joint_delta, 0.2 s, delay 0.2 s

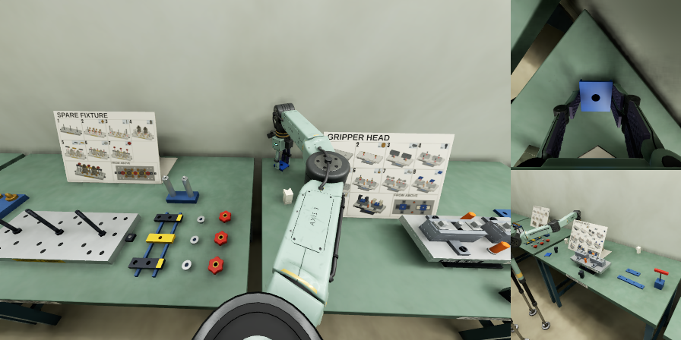R joints 32 97 -95 48 -84 95 -30, 891 -109 23, -5 -6 -100, 71 -70 0, 51. Torso joints 620. Base. Head 1 41. Camera 240 2 538, 76 2 -65, 2 -100 0

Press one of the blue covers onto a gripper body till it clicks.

R500505502499502505500490 B500500500
